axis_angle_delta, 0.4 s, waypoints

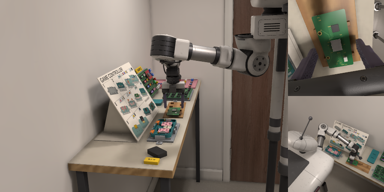R 589 -195 46, 0 0 -100, -100 -8 0, 75. Base. Camera 328 1249 483, 27 -93 -25, -96 -26 -6

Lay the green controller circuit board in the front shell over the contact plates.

position: 0.0 0.0 -2.0; rotation: -0.54 -0.81 0.22 0.1
base: 0.0 0.0 0.0
